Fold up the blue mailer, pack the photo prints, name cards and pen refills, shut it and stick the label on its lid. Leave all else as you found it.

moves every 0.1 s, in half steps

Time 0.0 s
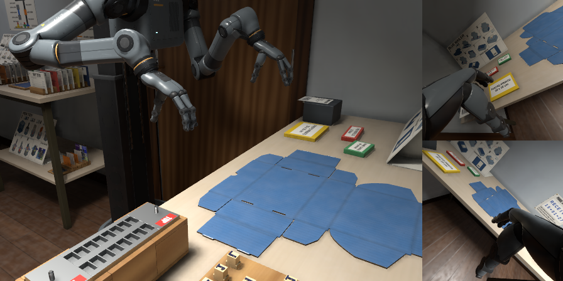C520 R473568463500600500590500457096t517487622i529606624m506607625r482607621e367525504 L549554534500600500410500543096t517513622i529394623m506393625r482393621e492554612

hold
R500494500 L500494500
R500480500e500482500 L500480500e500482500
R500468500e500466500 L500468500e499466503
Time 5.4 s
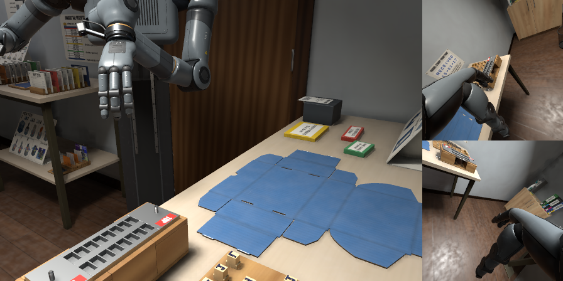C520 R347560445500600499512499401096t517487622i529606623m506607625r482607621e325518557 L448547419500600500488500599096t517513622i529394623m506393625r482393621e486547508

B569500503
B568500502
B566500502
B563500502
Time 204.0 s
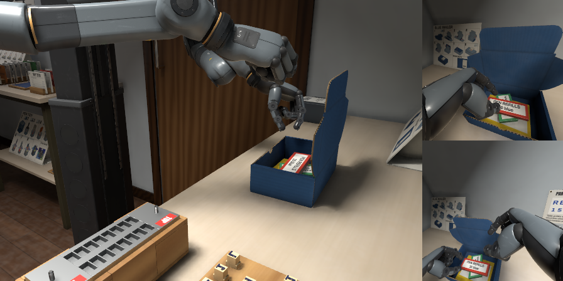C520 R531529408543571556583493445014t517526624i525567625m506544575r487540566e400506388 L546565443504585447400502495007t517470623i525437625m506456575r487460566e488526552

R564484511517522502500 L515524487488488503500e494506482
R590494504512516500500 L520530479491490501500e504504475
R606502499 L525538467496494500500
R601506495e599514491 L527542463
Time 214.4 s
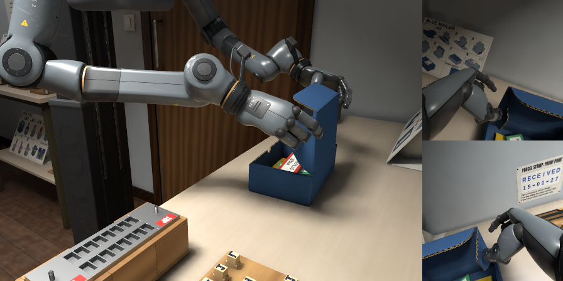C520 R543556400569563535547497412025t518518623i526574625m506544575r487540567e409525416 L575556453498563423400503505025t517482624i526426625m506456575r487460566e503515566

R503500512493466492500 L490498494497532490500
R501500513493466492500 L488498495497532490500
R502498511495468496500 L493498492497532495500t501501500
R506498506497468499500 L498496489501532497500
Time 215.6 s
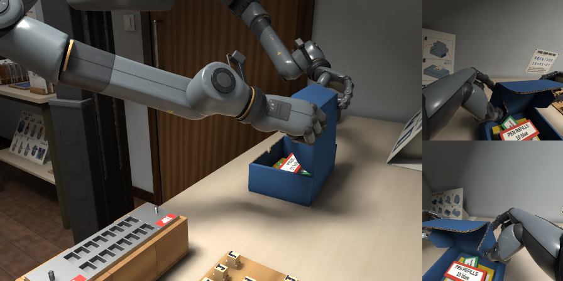C520 R545556406545564562586489450026t516517624i526575625m506544575r487540567e418504379 L571556449462564433418511556025t517482624i526426625m506456575r487460566e528492565

Rt501501499
R495502507497500495500t501502499i500499500 L493504500497500495500
R483506519491500484500 L480512502491500484500
R473512525488500479500i500498499 L473518509488500479500
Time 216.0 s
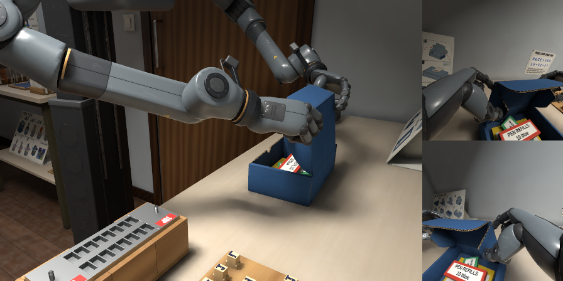C520 R543557407549564560585481451025t517518623i526576625m506544575r487540567e414508383 L569558449467564431419518556025t517482624i526426625m506456575r487460566e524496566

R471516521488500479500t501501500 L471520514486498480500t501499499
R475518517488500479500 L474520515486498480500
R480522514488500479500 L477524513488500479500
R482524513489502481500t501505500i500495500m500500499r500500499 L481526511489500481500
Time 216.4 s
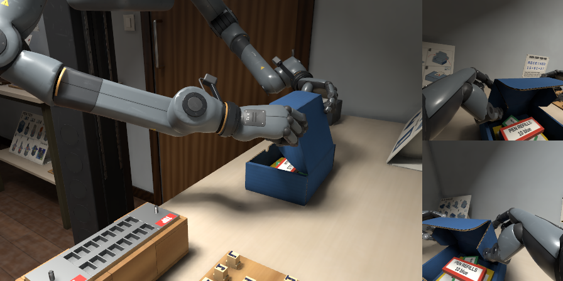C520 R538561411558561554581464453024t517519623i526575625m506544575r487540567e407517398 L564561452476561425423536553025t517481623i526424625m506456575r487460566e511508568

R482526513487502482500t500509499i499492499m500500497r500500497 L481526511487500482500i500502500
R482526513487500482500t500510499i499490499 L482528513487500482500
R484528512489500481500m500500497r500500497 L484528512487500482500t500496500i500506499m500500499r500500499e447540480
R487530510489500481500t501503499i500495499m500500497r500500497 L486528508489498481500t500491499i499509498m500500497r500500497e454534476
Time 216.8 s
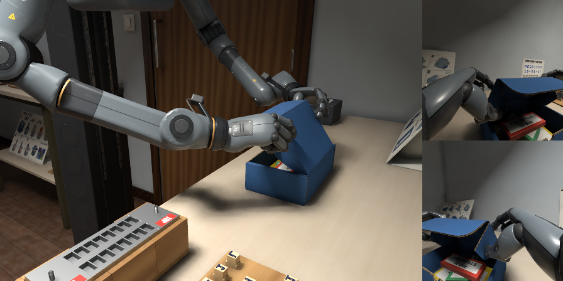C520 R535566413567557549575450457015t516526623i526571624m506544571r487540563e404522411 L561567454485557419429550549023t517481623i526426625m506456574r487460566e500517565

R488532507487500482500t501500500i500498500m500500497r500500497 L488528507489498481500t500492499e464526474
R491528505490500483500t501498500m500500497r500501498 L492526507488500484500t501495500i500505500m500500497r500500497e476520475
R491526501491500484500t501498500i500501500m500500499 L496526509490500487500t501499500i500502500m500500497r500500497
R495518499494500490500t501499501i500499500m500500501r500501501 L500520507494500490500t501501500i500501500m500500497
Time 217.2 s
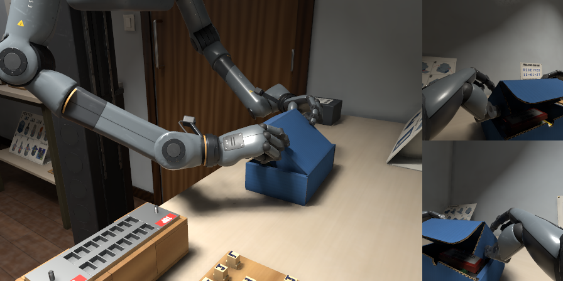C520 R533571413573552544568438461017t517524623i526571625m506544568r487541561e406524419 L560572456491552415435562544017t517476623i526429625m506456570r487460562e494521560

Rt500500501m500500502r500500502 Lt500502500i500501500r500499499
Rm500500502 Li500501500
Rm500500502r500499502 Lt500502501i500499500m500500501r500500502
Rm500500502 Lm500500502
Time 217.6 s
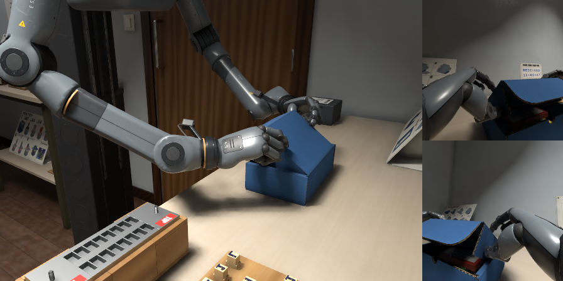C520 R533571413573551544567437461017t516524624i526570625m506544571r487541563e407525420 L560572456492551415436563544019t516478623i526428625m506456569r487459561e494522559

Rm500500502r500500502 Lt501502501m500500503r500500502
L502500503r500500502
Rt501500500m500500501 L517490525503498505500t500505500i500497500m500500502
L531480549507498512500t500511500i501491500m500500502r500500502
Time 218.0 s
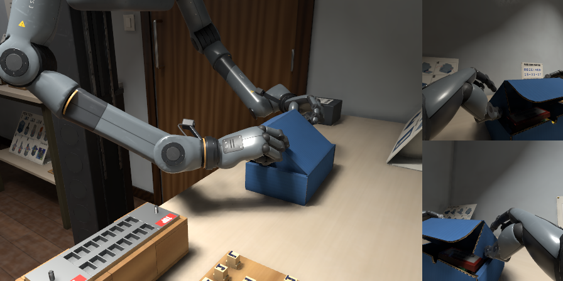C520 R533571413573551544567437461017t516524624i526571625m506544573r487541565e407525420 L561572458492552415435562545023t516480624i526426625m506456572r487459564e495521561

Rr500500501 L523478544512496521500t500515500i501486500m500500503r500500502
L504482523514496529500t500513500i501488500r500500502
L490484510517496534500
Rm500500501 L490484506519494533500
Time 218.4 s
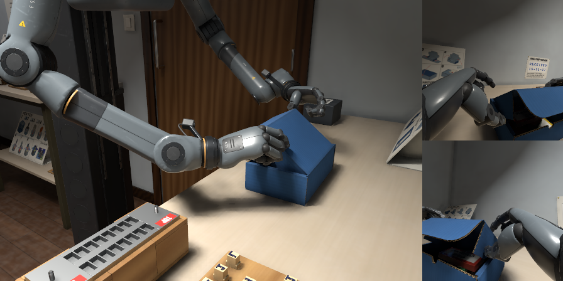C520 R533571413573551544567437461017t517524624i526572625m506544573r487541565e407525420 L563567465481559422422539549046t516496624i527412625m506456575r487459566e499514572

L490484506521494532500
Ri500498500 L491484508519496533500t501500500
R501502502 L492484509519496533500
L492484507519494533500
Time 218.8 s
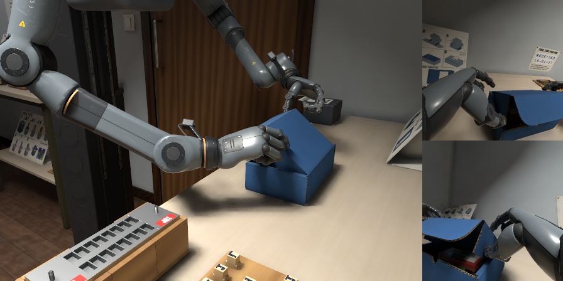C520 R533571413573551544567437461017t517524624i526572625m506544574r487541566e407525420 L560564467469564430414512549047t517497624i527411625m506456575r487459567e508502579

L489484502519494533500
L485486497518496531500
L468494472512496521500
L452504445
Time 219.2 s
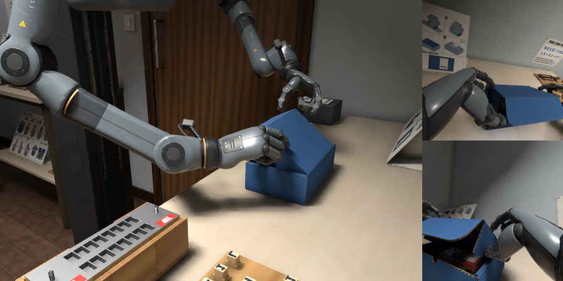C520 R533572413573551544567437461018t517524624i526572625m506544574r487541566e407525420 L554562463460564435412491546047t517497624i527411625m506456575r487459567e519489580

L453512446500502500500
L470512469497502495500
L480516486496500493500
L484518493496500493500
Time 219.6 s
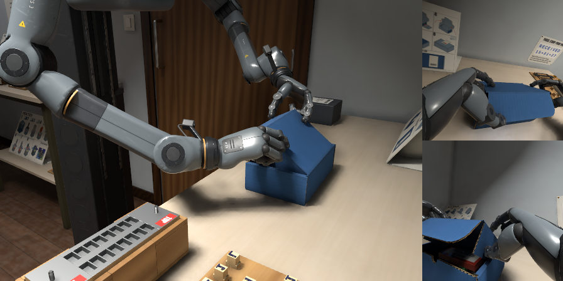C520 R533572413573552544568437461018t516523624i526571625m506544574r487541566e407525420 L548565457462565434412495546047t517497624i527411625m506456575r487459567e515498577

L488512495497500495500
L493506495
Rt500496500i500503500
hold
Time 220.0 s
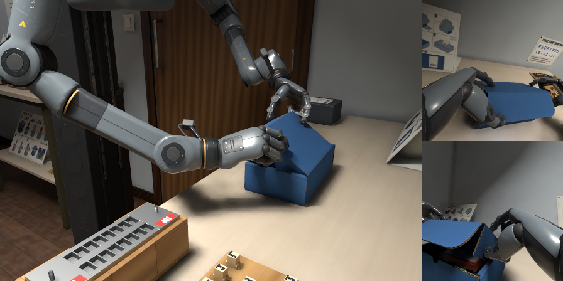C520 R533572413573551544567437461020t516521624i526572625m506544574r487541566e407525420 L547566456463565433411497546047t517497624i527411625m506456574r487459567e512501577

R500498496t501497500
R493484472495496503500t501492501i501507501
R489470444490492506500t501479501i502520502m500500501r500500501
R502470448483484507500t501474499i502526500 Lm500500501
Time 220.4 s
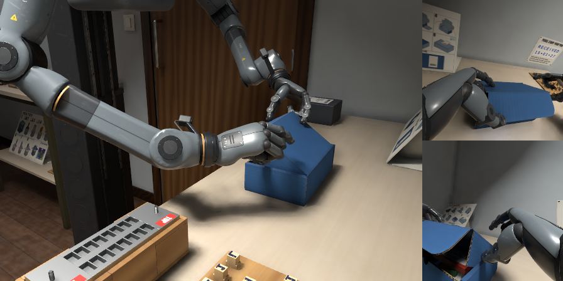C520 R532568408571555544570437466036t516511625i527582627m506544574r487541566e405522413 L547566456463565433411497546047t517497624i527410625m506456575r487459567e512501577

R524476470478476510500t500476497i502523497 Li500501501
R538480485477474513500t500486497
R541482488476474514500e547464413
R541482488473474513500e552458414 Lt500497500i500503500
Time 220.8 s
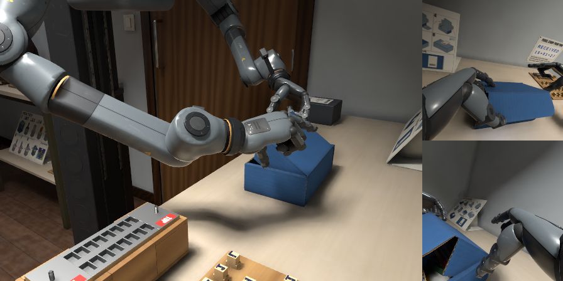C520 R539564403555570545580441494070t516488622i529605624m506544575r487541566e412516394 L547566456463565433411497546047t517497624i527410626m506456575r487459567e512501577

R540480486473474513500e560450415 Lt500494500i500506500m500500498r500500498
R538480485476472514500 Lm500500497r500500497
R539480487476472514500 Lt500495500i500506500m500500497
R538484490475474512500 Li500507500m500500497r500500498
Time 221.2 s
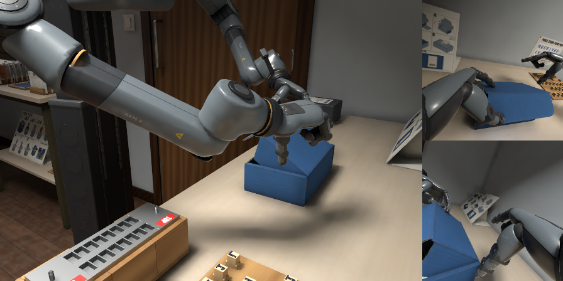C520 R547560400539583540584450521071t517487622i529605624m506544575r487541566e426504377 L547566456463565433411497546041t517492624i527413625m506456572r487459564e512501576

R537488497475474512500 Lt500496500m500500497r500500498
R539498508474474515500 Lt499496500i499507500m500500497r500500497
R539508519474474515500 Li500505500m500500497
R539516528475474512500 Lt499499500i500504500r500499498
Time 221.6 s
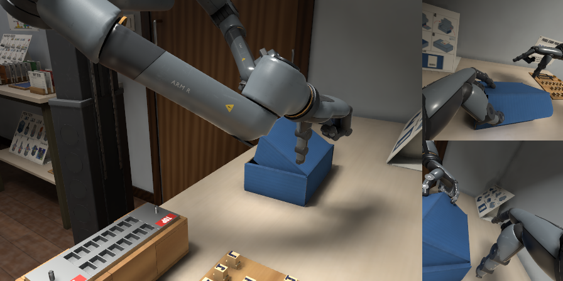C520 R555561402523593530582465545071t517487622i529605624m506544575r487541566e443493370 L547566456463565433411497546038t517490624i527415625m506456568r487459561e512501576

R540522537475472512500 Li500502500r500499500
R541524539473472513500 Lt500501500m500500501r500500501
R541524539473474513500 Lm500500502r500501502
R539526540475474512500 Lm500500503r500501502
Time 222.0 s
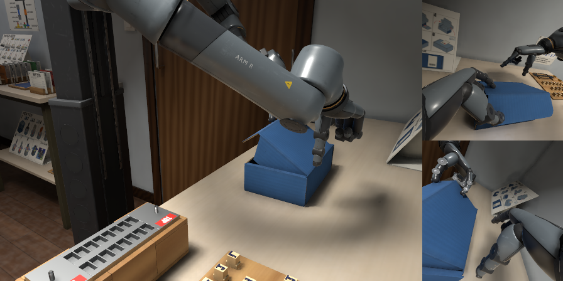C520 R563567410510598514573483566071t517487622i529605624m506544575r487541566e462488373 L547566456463565433411497546038t517491624i527415625m506456569r487459562e512501576

R539528540476474514500 Li500501500r500500502
R533544541479478512500 Lm500500502r500500502
R523560544482484508500 Lt500505500i500497500m500500502
R503560537489490504500 Lr500500501
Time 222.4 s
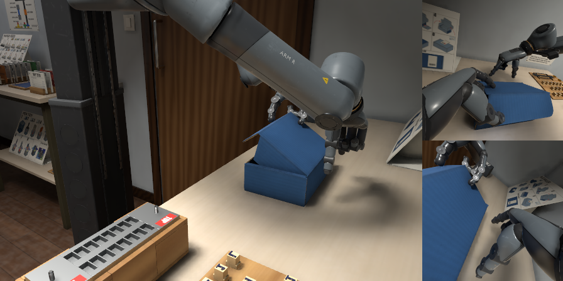C520 R569578419500600501563499578071t517487622i529605624m506544575r487541566e479489385 L547566456463565433412497546042t517493624i527413625m506456572r487459564e512501576

R488544528 Lr500500501
R484526516 Lm500500501
hold
Lt500496500i500504500
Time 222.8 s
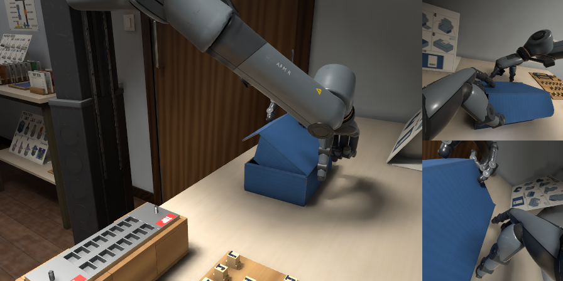C520 R567582421500600500562500578071t517487622i529605624m506544575r487541566e480492388 L547566456463565433412497546045t517496624i527412625m506456573r487459565e512501577

Lt500494500i499506500
Lt500494500m500500499r500500499
Lt500497500m500500498
R498498501 Li500503500
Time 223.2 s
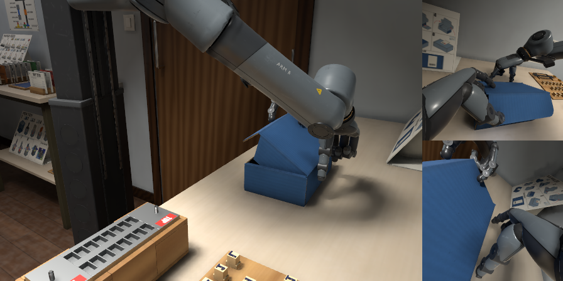C520 R567582421500600500562500578071t517487622i529605624m506544575r487541566e480492388 L547566456463565433412497546040t517491624i527414625m506456572r487459564e512501576

R497496502 Lt499500500
Li500502500m500500501
Lr500500501
hold
Lm500500501
L499502498499500498500t500495500i499507500
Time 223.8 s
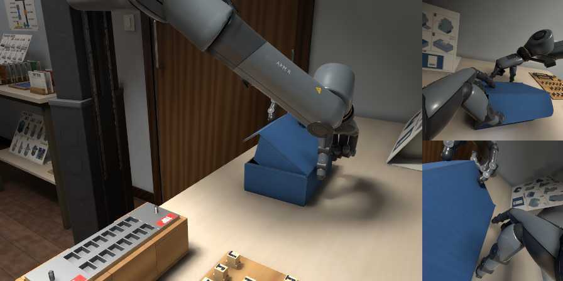C520 R567582422500600500562500578071t517487622i529605624m506544575r487541566e479491388 L547566456463565433412497546040t517492624i527414625m506456572r487459565e512501576

R497500502 L498506492494500490500t500494500i499508500
R493500504 L497508488488498484500m500500499r500500499
R491500505 L497508490488500484500t500495500i500506500
L500506493490500483500t500494500i500505500
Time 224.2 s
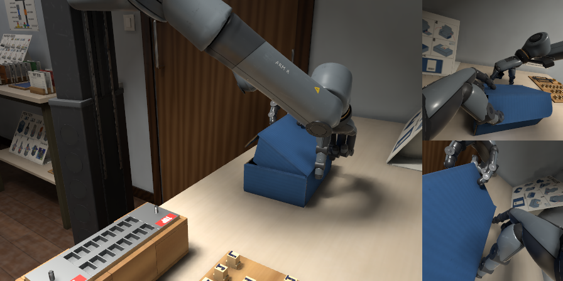C520 R566582422500600500562500578071t517487622i529605624m506544575r487541566e479491387 L547567455468563430411506546035t517489624i527419625m506456572r487459564e504509575

R497500499 L503506494490500483500i500505499
L504506495488500484500t500493499i500505499
Rt501500500 L504506495488500484500t500493499i500505499
L504506495489500485500t500493499i500505500
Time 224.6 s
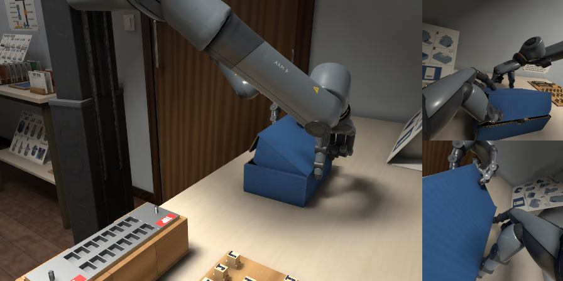C520 R565582422500600500562500578071t516487622i529605624m506544575r487541566e479491386 L548568454476561424413522545028t517485623i526423624m506456571r487459564e494516572

L505506497492500486500i500505500
Rt501499500 L503508498493500488500t499494500i500505500
L502508499495498491500t499493499i500505499
L502506499497498495500t499493499i500505499
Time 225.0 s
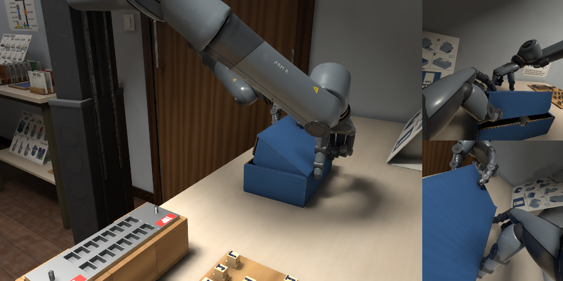C520 R565582422500600500562500578071t516487622i529605624m506544575r487541566e479491386 L549569453481559421415531543025t517482623i526426625m506456571r487459564e488520568

Lt499493499m500500499r500500499
Ri500501500 Li500505500
Lt499493499i500506499m500500499r500500498
Lt500491499i500507499m500500498r500500497
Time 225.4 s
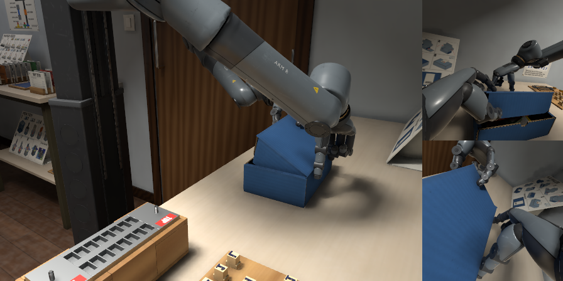C520 R565582422500600500562500578071t516487622i529605624m506544575r487541566e479491386 L549569453482558421415532543023t516481623i526427624m506456570r487459563e487521568

Rt502500500 L500502500t500493499i500506499m500500497
Lt500495500i500504500m500500497r500499497
Lt500497500i500503500
Lt500498500i500502500r500499500
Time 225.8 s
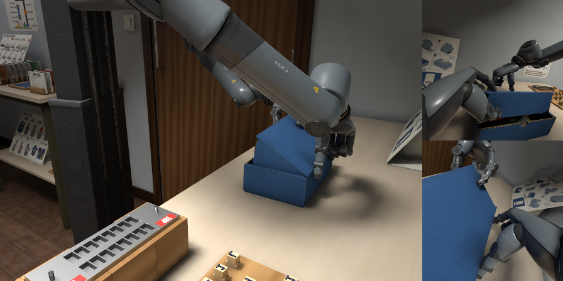C520 R565582422500600500562500578071t517487622i529605624m506544575r487541566e479491386 L549569453482558421415532542022t516480623i526427625m506456567r487459559e487521568

L500504500499500498500t500499500i500501500m500500502r500500502
Ri500502499 L499506498t500499500m500500503r500501503
L496508498498500497500t500499500i500501500m500500503r500501503
Rt501501500 L497510499497500495500t500499500m500500503
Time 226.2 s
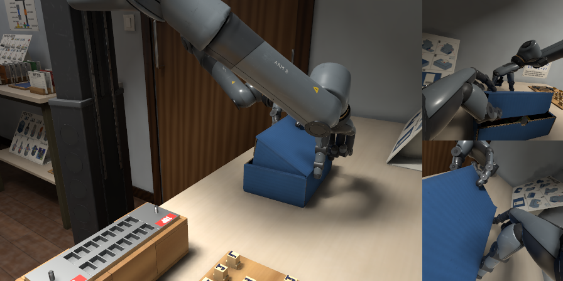C520 R565582422500600500562500578071t517486622i529604624m506544575r487541566e479491386 L549570453483557420416534542023t516481624i526427625m506456569r487459562e485522567

Rt501501501 L496512500i500501500r500500502
Ri500504499 L497510499498500497500t500499500m500500502r500500502
L497510499i500501500m500500502
Ri500504498 L496512500i500501500
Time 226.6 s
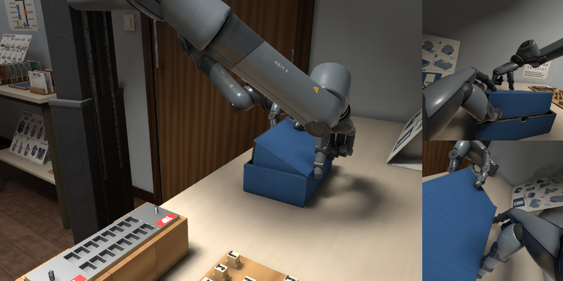C520 R565582422500600500562500578071t517487622i529606624m506544575r487541566e479491386 L548572454485556419417537541025t516482624i526426625m506457571r487459564e483523565

Rt501501500 L496510500r500500501
L497508499504500502500i500501500m500500502
Ri500501500 L499506498505500504500
Ri500499501 Li500502500
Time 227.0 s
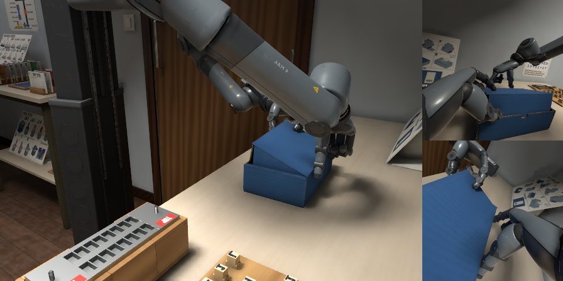C520 R565582422500600500562500578072t517487621i529608622m506544575r487541566e479491386 L547573454484557420416535542026t516483624i526424625m506457572r487459565e483523566

Ri500498501 Lt501496499i500504499m500499500
Ri500497501 L498502497501500502500i500505499m500499499r500500499
Rt502500499 Lt501495499r500500498
Rt501498499i500498501 Lt501493499i500508499m500500498r500500497
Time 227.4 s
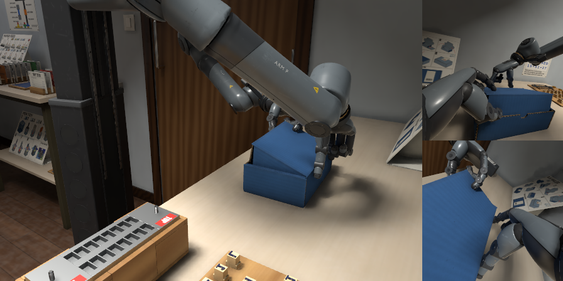C520 R565582423500600500562500578071t517487621i529606624m506544575r487541566e479491386 L547574454483557420416534542025t516482623i526425625m506456571r487459564e483523566

Rt501497498 Lt501491499i500509499m500500497r500500497
Rt501495498 Lm500500497r500500497
Lt501493499i500507499m500500497r500500497
Lt500496500i500505500m500500497
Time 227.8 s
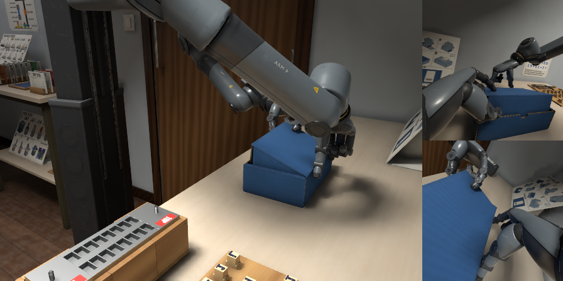C520 R565582423500600500562500578075t517483619i529604624m506544575r487541566e479491386 L547574454483557420416534542022t516480623i526426625m506456567r487459560e483523566

Lt500497500r500499498
Rt500511503i500495501 L499502498505500504500t500498500i500503500m500499500r500499500
Rt500518504i499490501 L495502496509502511500t500499500i500500499m500500502r500500501
Rt500518504i499488500 L493500495512502516500t501500500i500499500
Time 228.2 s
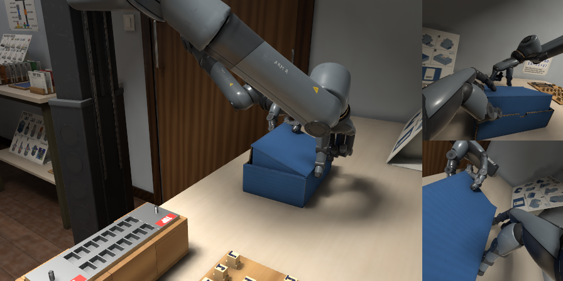C520 R565582423500600500562500578059t517495622i528596625m506544575r487541566e479491386 L546574454480559422415528544024t516481624i526424625m506456567r487459560e485521567

Ri499489500 L490504499514500520500t500501500i500499500
Rt500507501i499489500 L489508502515500522500t500503500i500499500
R500500500t500501498i499488500 L489510504515500522500t500504500i500499500
R504486491t500502498i499489500 L490510506516500523500t500509500i500494500m500500502r500501502
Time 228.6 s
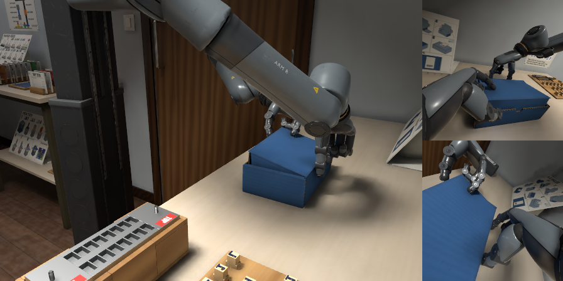C520 R565582422500600500562500578042t517504624i527581625m506544575r487541566e479491386 L544575455471563428411510545030t516484624i527419625m506456568r487459560e494516572

R511458475t500507500i499489500 L491512505515500522500i500494500m500500504r500501504
R509434460t500512500i500495500 L498512504513500518500t500506500i500495500m500500505r500500505
R491420457499502498500t500511500i500496500 L499514503511500515500m500500504r500500504
R466428457499504498500t500509500 L501514502509500511500m500500503
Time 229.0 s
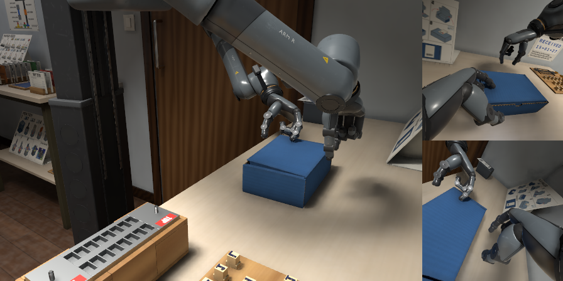C520 R565567415502600499563499578026t517516624i526573625m506544575r487541566e476483379 L543577455463564433411496546039t516491624i527415625m506456573r487460565e505510573

R438450457497508495500t500502500i499492499 L499516503
R421474455496512493500t501517497i498479494m500500498r500500498 L499520503r500500501
R411488454495514491500t500502500i500501500m500500501r500499500
R410494455495514491500m500500501 L499510503
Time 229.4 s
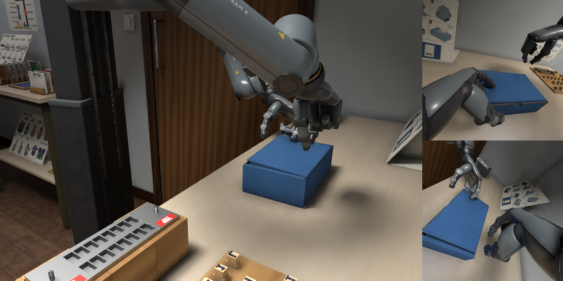C520 R550561406507600496569498573010t518526623i525560622m506544574r487540565e460472366 L543577455463564433411496546040t516491624i527414625m506456574r487460566e506509573

R412496456497514490500r500500501 L499494503
R432496465498512492500 L507470508
R463498484498506497500 L516442521i500501500
L522436534i500503500
